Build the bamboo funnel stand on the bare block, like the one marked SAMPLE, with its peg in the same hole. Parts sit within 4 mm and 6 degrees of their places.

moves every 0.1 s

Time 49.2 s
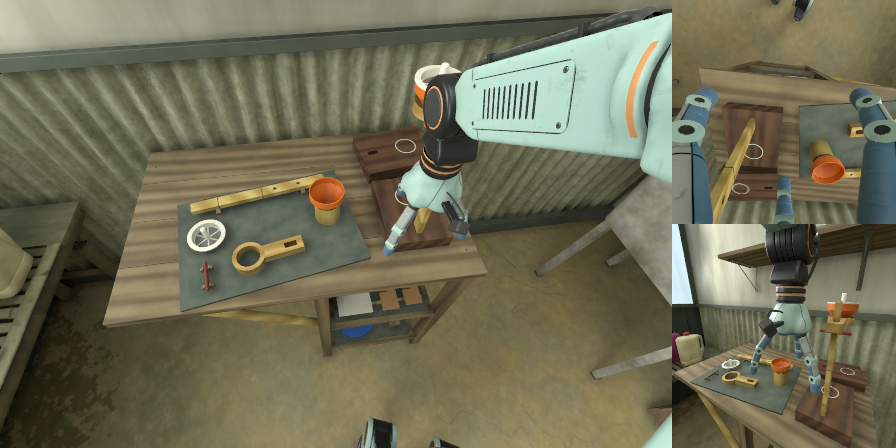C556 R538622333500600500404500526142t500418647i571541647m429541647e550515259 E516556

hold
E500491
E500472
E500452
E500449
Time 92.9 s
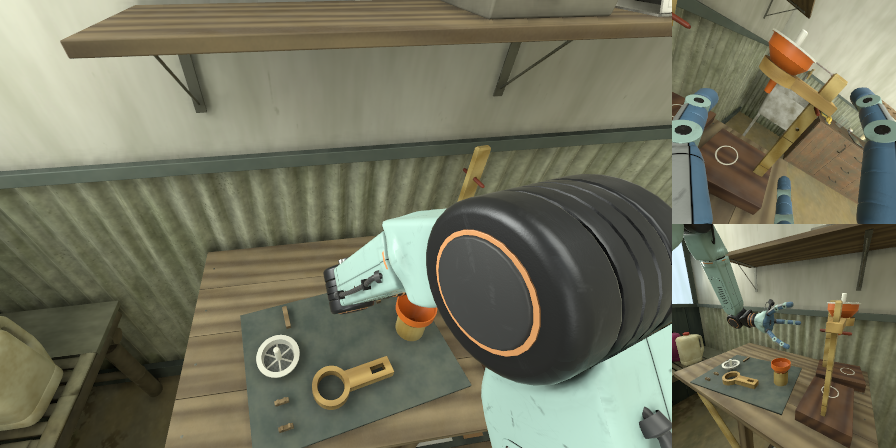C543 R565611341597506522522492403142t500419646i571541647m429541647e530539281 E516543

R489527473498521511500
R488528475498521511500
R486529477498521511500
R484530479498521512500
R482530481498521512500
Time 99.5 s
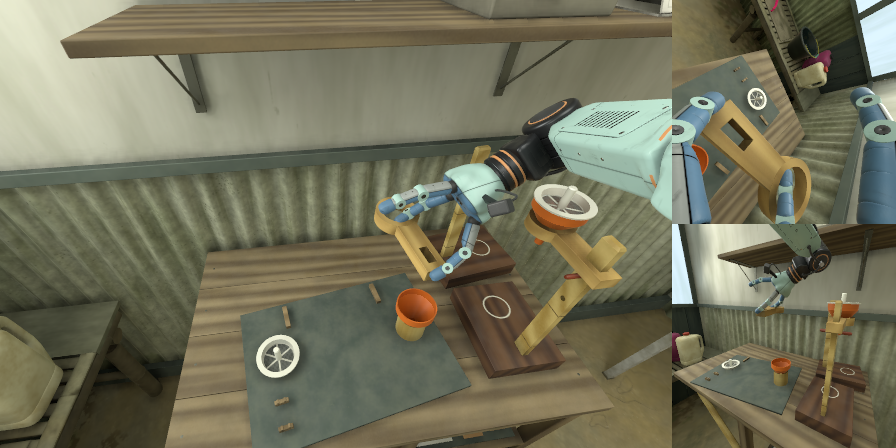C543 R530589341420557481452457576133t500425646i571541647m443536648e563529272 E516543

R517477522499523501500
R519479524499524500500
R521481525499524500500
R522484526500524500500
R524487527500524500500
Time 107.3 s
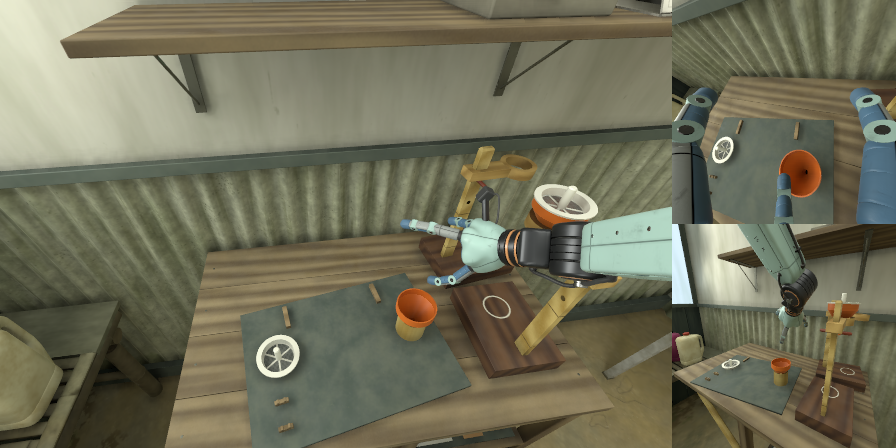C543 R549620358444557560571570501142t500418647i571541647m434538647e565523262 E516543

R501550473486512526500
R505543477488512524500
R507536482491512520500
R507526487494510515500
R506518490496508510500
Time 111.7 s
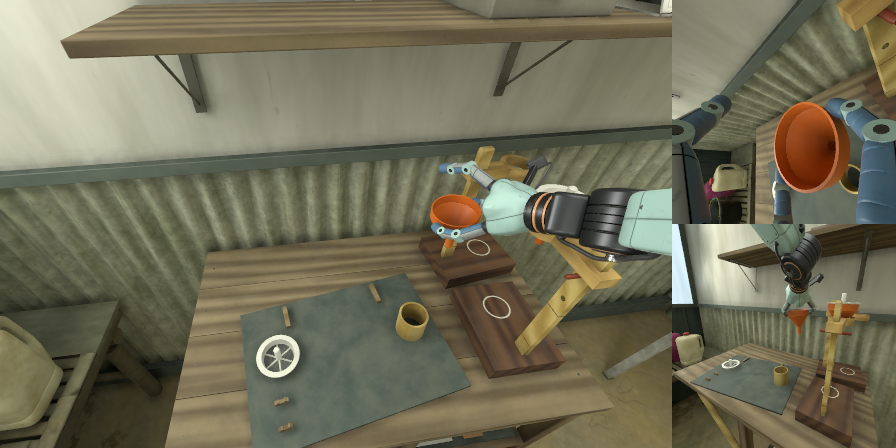C543 R558593367455548575537587466107t500432646i551528648m448528648e562517250 E516543

R524463523499512499500
R526467524499513500500
R529469526500514502500
R531472527500515503500
R533475529500516504500
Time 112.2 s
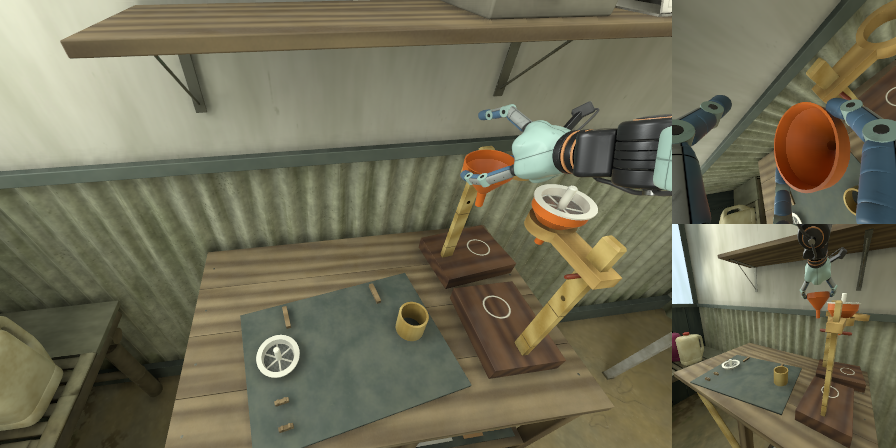C543 R574575382475548584524587457107t500432646i551528648m448528648e562517251 E516543

R533479530500516505500
R534483529501516506500
R534486528502516506500
R530490525502514506500
R526493521502511505500
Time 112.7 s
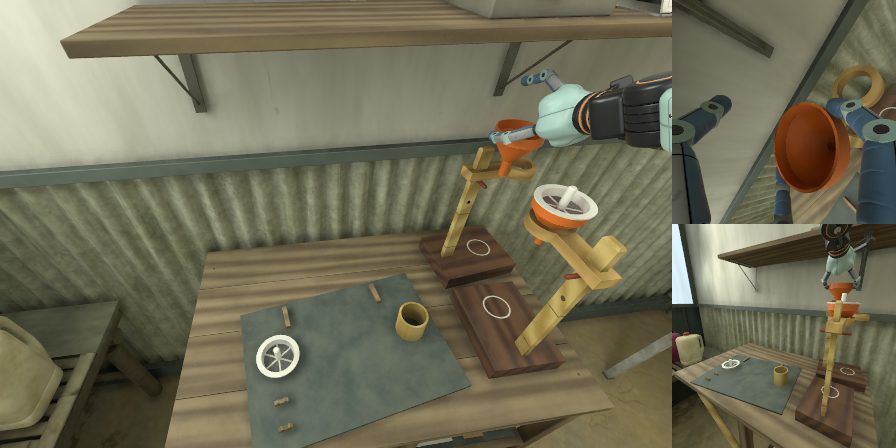C543 R592567397493545589502589455107t500432646i551528648m448528648e566522260 E516543

R520496516502509504500
R514498511501507503500
R507499506
R502499502501501500500
hold
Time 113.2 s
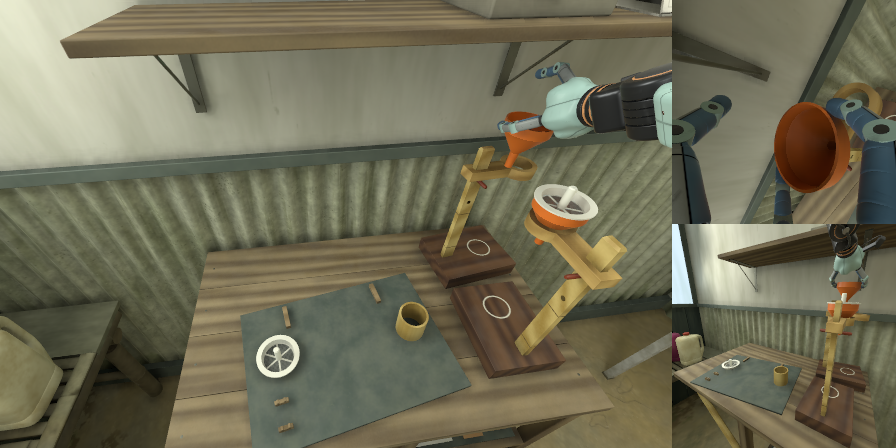C543 R597566401499543590496590457107t500432646i551528648m448528648e568525264 E516543

hold
R500501500
hold
R505501505499500500500
R514501514497500500500
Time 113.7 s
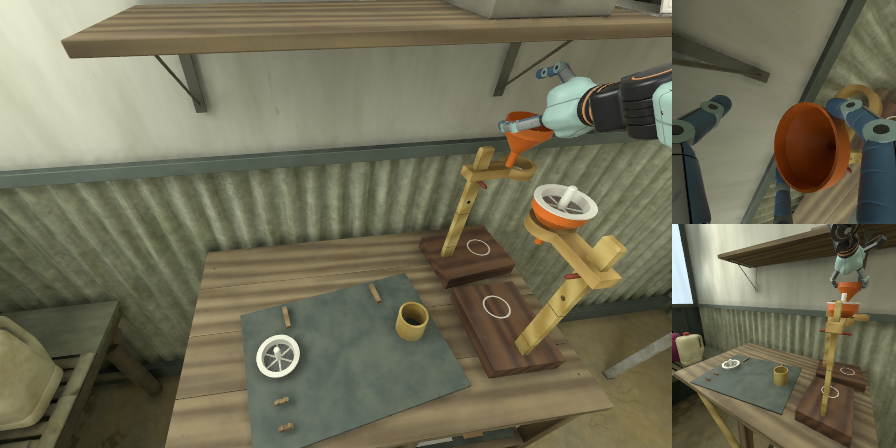C543 R599566403499544590496589455107t500432646i551528648m448528648e568526265 E516543

R522502521
R525503524
R522503522
R517503517
R511512511
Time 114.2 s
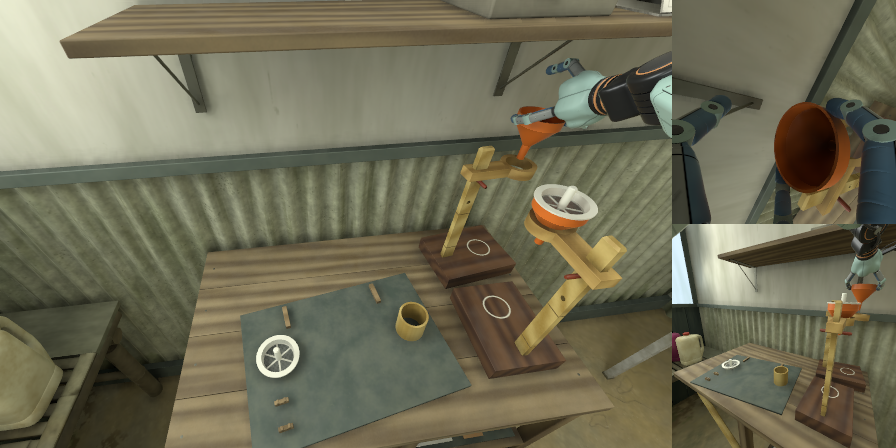C543 R610569414499546589496589454107t500432646i551528648m448528648e576537277 E516543

R505528506
R502538503
R501537501
R500531500
R500521499
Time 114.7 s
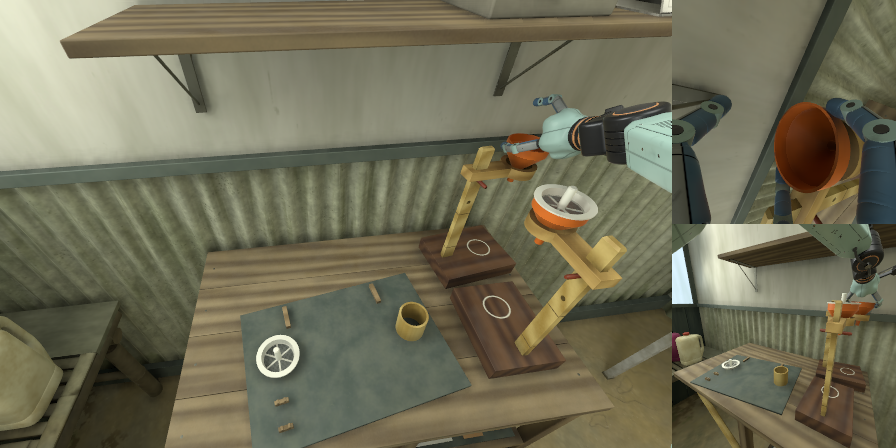C543 R611586415499546589496589454107t500432646i551528648m448528648e577540281 E516543

R500511499
R500504500
hold
R500500500
hold
Ri496500500m504499500
Ri500499500m500500501
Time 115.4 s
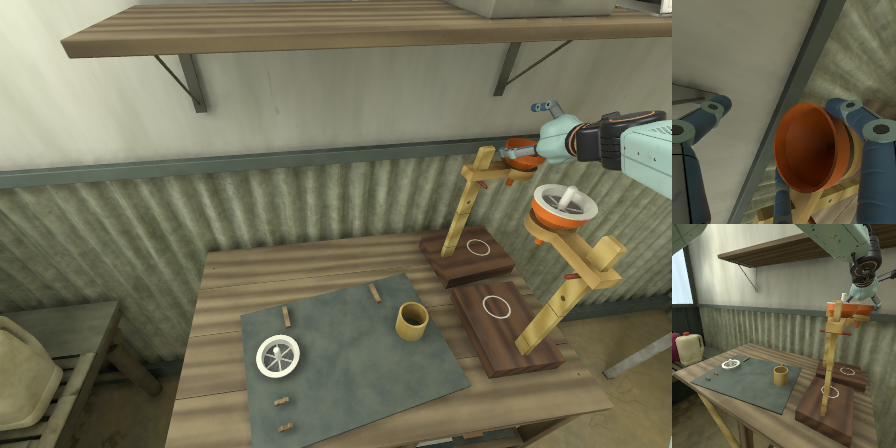C543 R611588415499546589496589454107t500432646i551528647m448527648e577541281 E516543

Rt500498500i502501500m498501500
Rt500495500i504502500m497502500
Rt500491500i511508500m491506500
Rt500494500i511508499m490508499
Rt500498500
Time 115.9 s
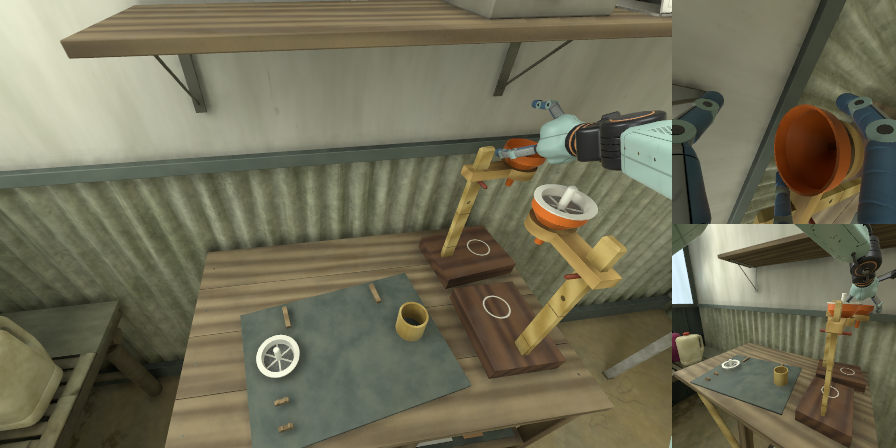C543 R611588415499546589496589454129t500424646i561534647m438534648e577541281 E516543

Ri504503499
Rt500501500m499502499
Rt500501500i501501500
hold
Ri500501500
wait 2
R500490488t500513500i490494500m511494500
R499480474
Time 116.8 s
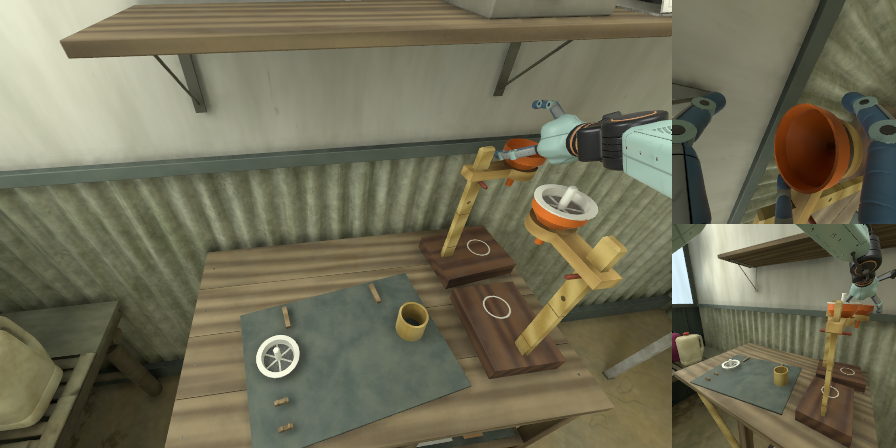C543 R611587412499546589496589454127t500428647i562536647m438536647e577539279 E516543

R493473462499497497500i490494500m510494500
R485472455499495493500t500505500i490495500m510494500
R477475453498492489500t500503500i490494500m511494500
R471480453498490487500t500504500i490494500m510494500
R465489453498488486500t500506500i490494500m510494500
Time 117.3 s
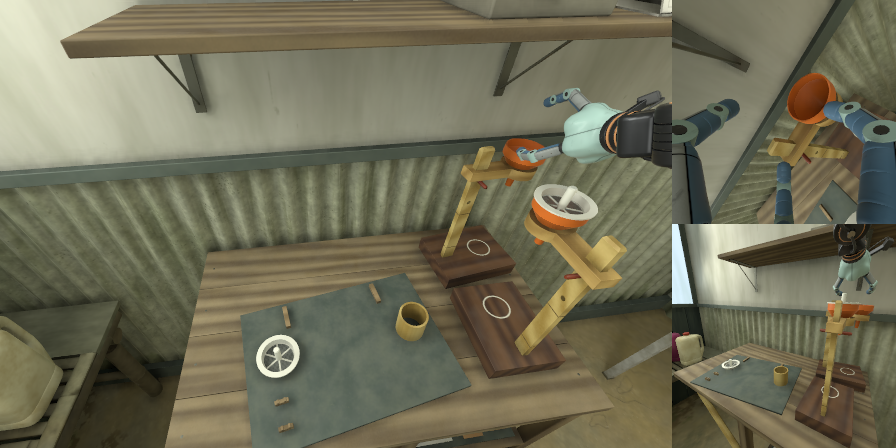C543 R602573389496547588514588454093t500441646i546526647m455526647e568522258 E516543

R460498455497486487500t500508500i490494500m510494500
R456508461497484489500t500509500i490494500m510494500
R454517468497484491500t500509500i489494500m510494500
R452524475496483493500t500511500i489494500m511494500
R451529479496483495500t500512500i489494500m511494500
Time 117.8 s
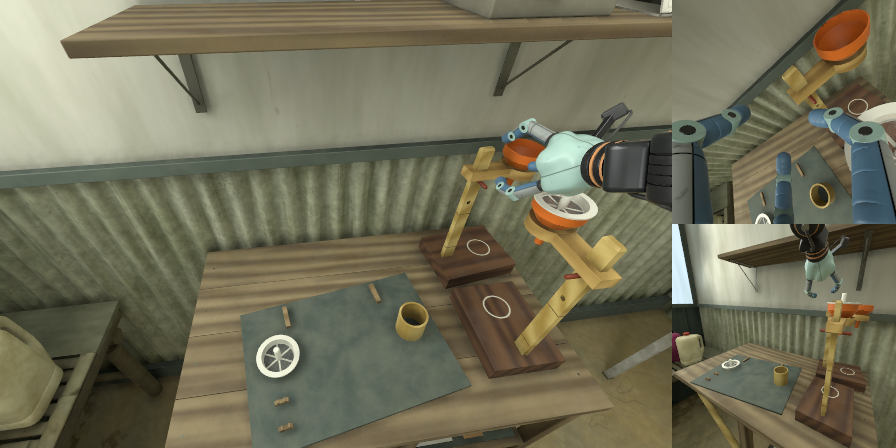C543 R578578369482553583543580458062t500454647i531518647m469518647e559514241 E516543

R452531483497483498500t500512500i489494500m511494500
R451532486497483500500t500512500i495497500m505497500
R452532488498484501500t500512500i495497500m505497500
R451534489498484502500t500512500m502499500
R452534490498485503500t500507498i487493495m512493495
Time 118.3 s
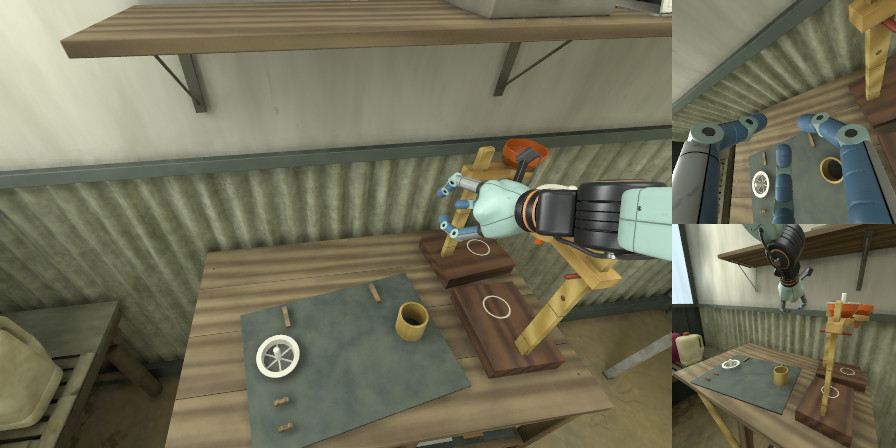C543 R551596361459556572555578470034t500473647i521512647m479512647e558515244 E516543

R452534491498485504500t500504500i499499500m501500500
R452534490498486504500t500509497i489494495m511494495
R453533490499487505500t500517493i482490489m518490489
R452534489499487505500t500499501i504502502m496502502
R453533489499489505500
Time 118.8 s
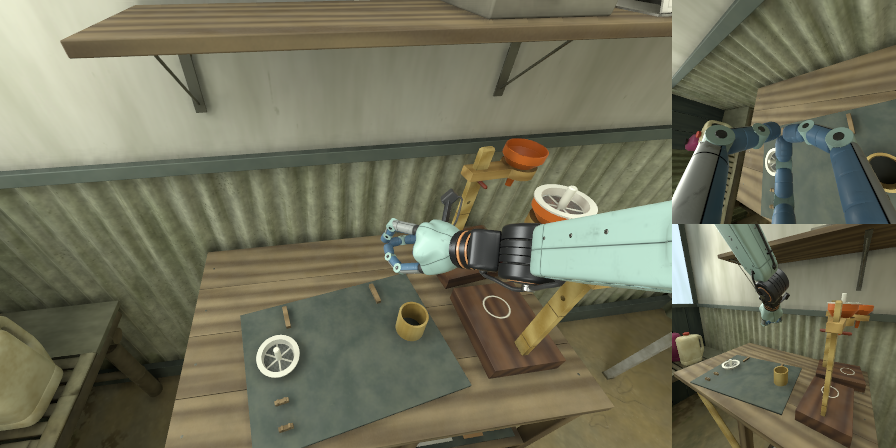C543 R523615355438554557555582482003t500487642i507503640m493503640e557520257 E516543

R453533487499490506500i513508506
R454533485499491506500
R454534482498492505500
R455534481498494504500
R456535479497496504500
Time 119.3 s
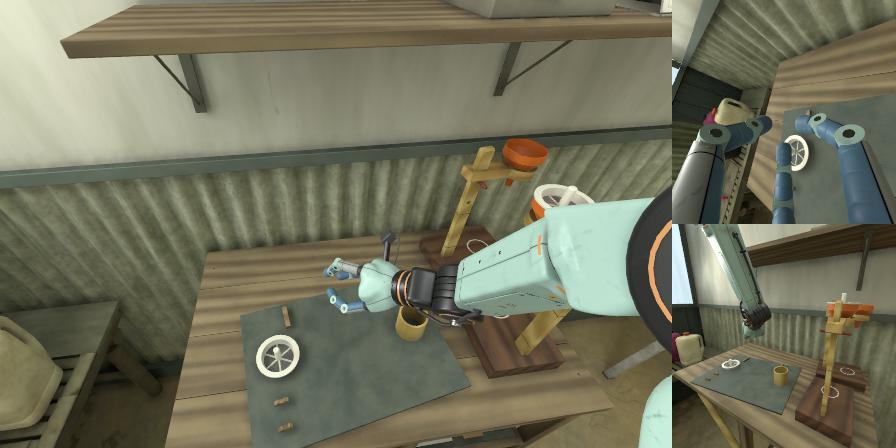C543 R497633345425549545549586488029t500477647i520511646m481511647e550528272 E516543

R459536477497498503500
R462539475495500501500
R466539475494502499500
R473536476493504498500
R481533478493505497500
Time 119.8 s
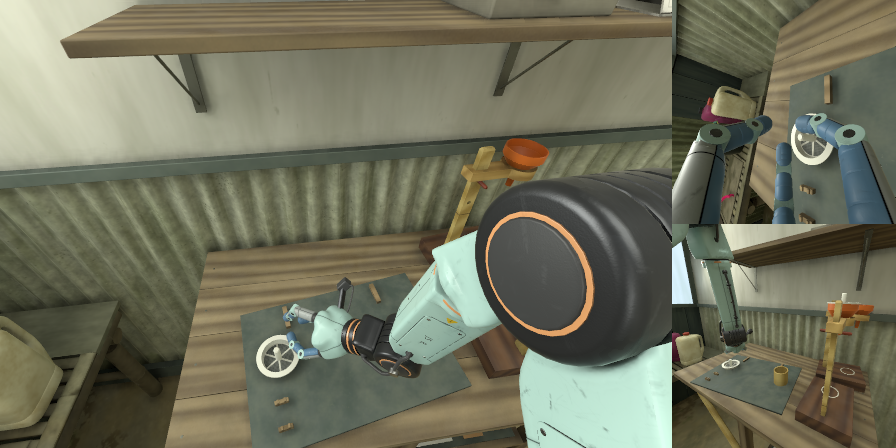C543 R478654332426553541548585478029t500477647i520511646m481511647e537538282 E516543

R488526482494505496500
R493519486495504496500
R497509493497502498500
R499503498
hold
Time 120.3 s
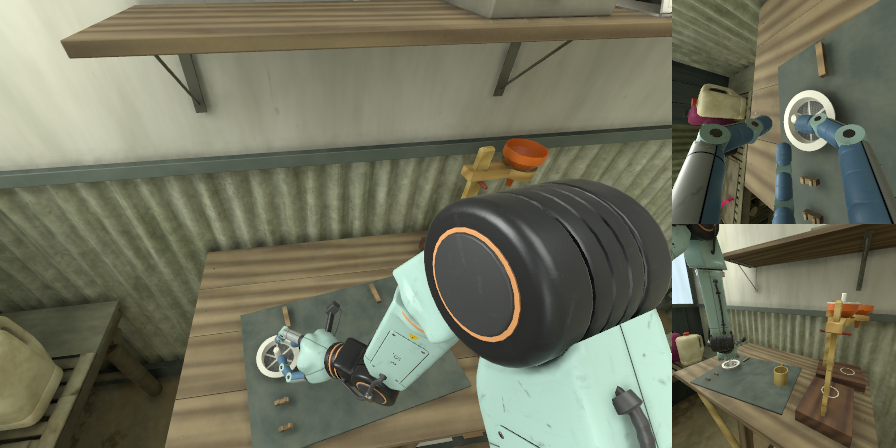C543 R474662326431559541551581470029t500477647i520511646m481511647e531541283 E516543

hold
R494508503
R489517507
R485522509
R486521509
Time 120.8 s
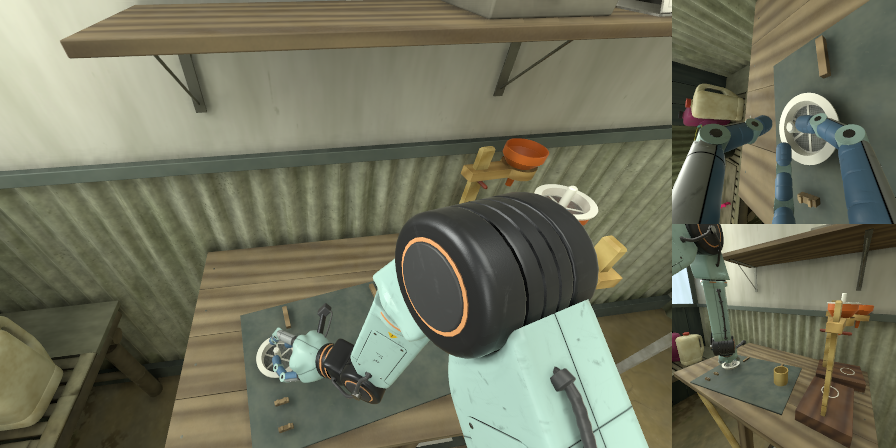C543 R469670328430559541551581470029t500477647i520511646m481511647e527547287 E516543

R490515507
R493509504
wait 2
R500500500
hold
Rt500505500i496498500m505497500
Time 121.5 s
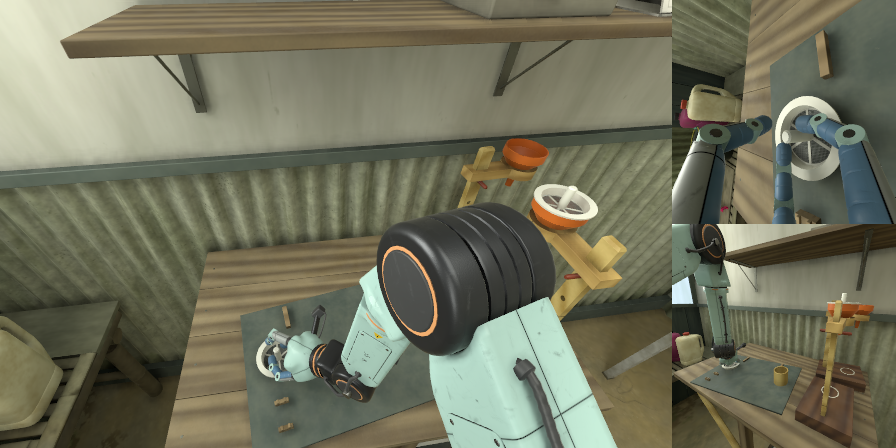C543 R466673330430559541551581470029t500477647i520511646m481511647e524551290 E516543

hold
Rt500505500i496498500m505497500
Rt500505500i496498500m505497500
Rt500505500i496498500m505497500
Rt500505500i496497500m505497500
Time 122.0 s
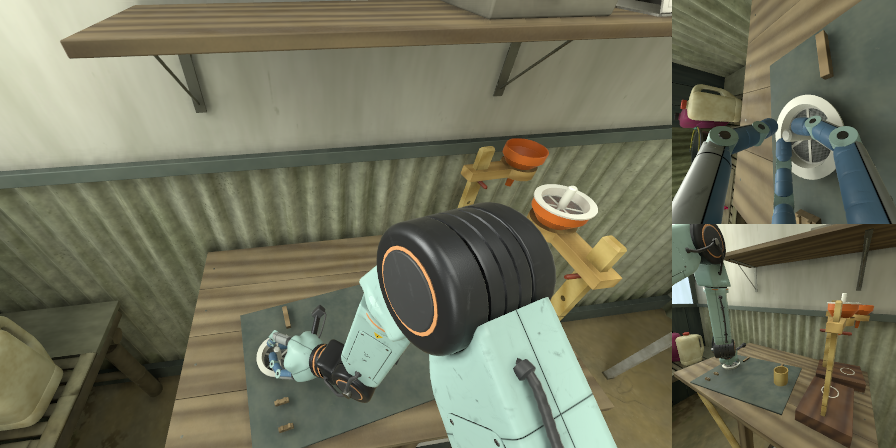C543 R466673330431559541551581470016t500485647i515509647m487507647e524551290 E516543

Rt500505500i499500500m502499499
Rt500505500i500500499m501500499
Rt500505500i500501499
Rt500505500
Rt500505500
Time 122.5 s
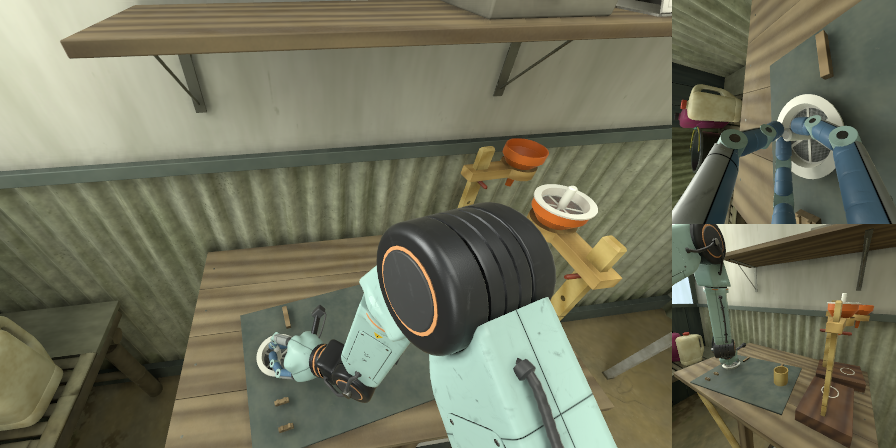C543 R466673330431559541551581470011t500492647i516509647m487507647e524551290 E516543

Rt500503498i494497498m507497497
Rt500506496i489494495m512493494
R500501500t500509494i485491492m516491491
R500499500t500509494m514492491
R500489500m514493492
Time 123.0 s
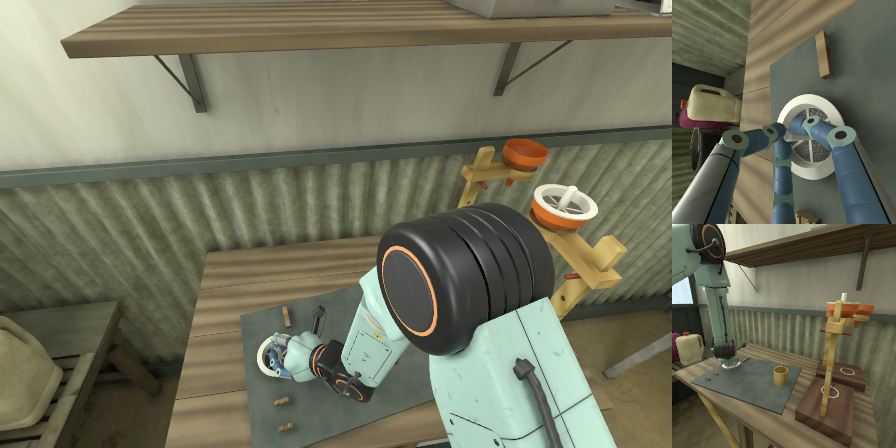C543 R466673330431559541551581470007t500494646i514507646m490505646e524551290 E516543

R501477502500500501500i486493492
R508468511501501502500
R515462520502502503500m513494493
R521459526502503504500
R526458529502503503500
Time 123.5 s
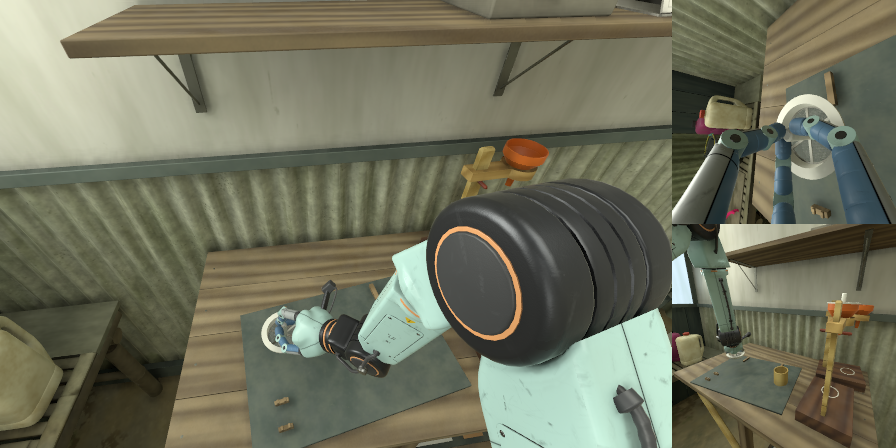C543 R472655338429555544546583470007t500493645i514507646m490505646e533540283 E516543

R529460528503503502500
R532460528503504502500
R533462526503504502500
R535462524503504501500
R538462522502505500500
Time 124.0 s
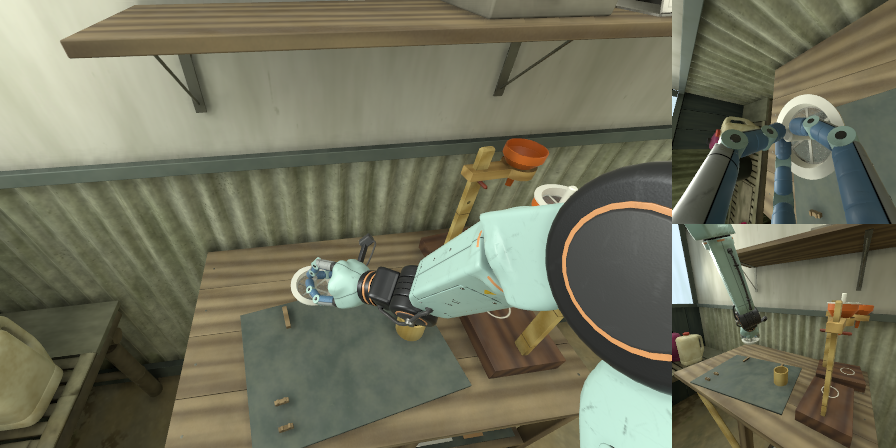C543 R488636352431551551542586471007t500493645i514507646m490505646e545530273 E516543

R539464520502505500500
R540465519502505499500
R541465519502506498500
R543466517502507498500
R545467516501507498500
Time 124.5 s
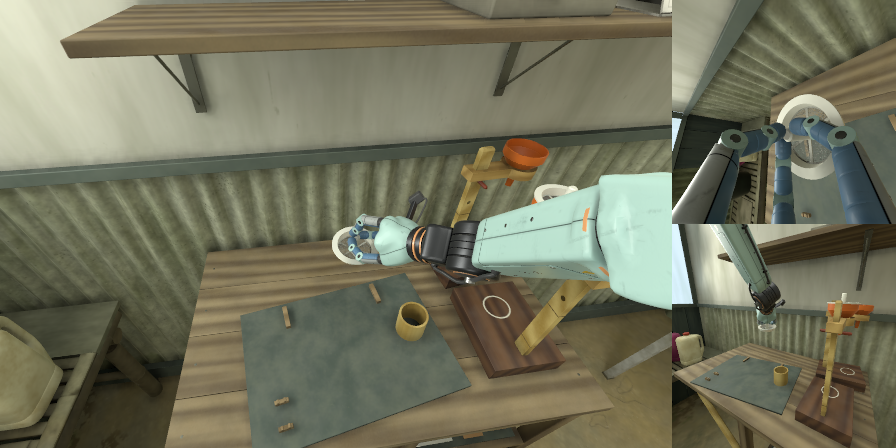C543 R513614364438550561540587470007t500493645i514507646m490505646e554523263 E516543

R545469515500508498500
R545470515500508497500
R547470514500509497500
R548471513499510498500
R547472513499511498500
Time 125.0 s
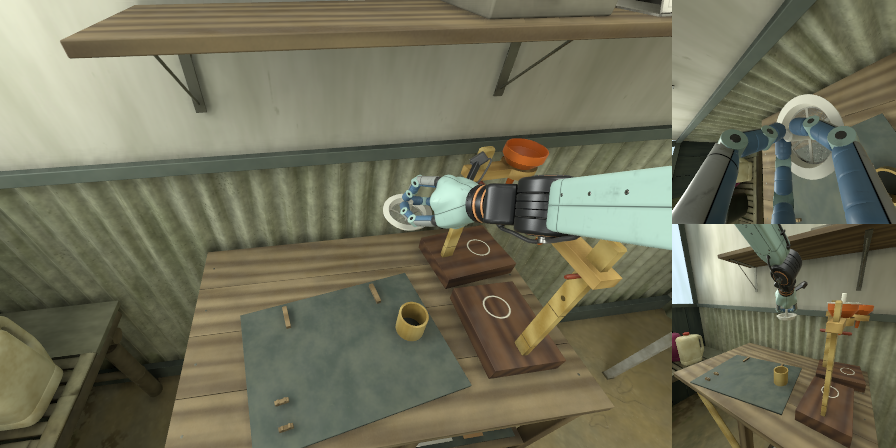C543 R539597372451552569538585463007t500493645i514507646m490505646e558519255 E516543

R548473513499511498500t500508496i485494492m514495492
R549474513499512498500
R549476512498513499500
R551477512498514500500
R551478513498514500500
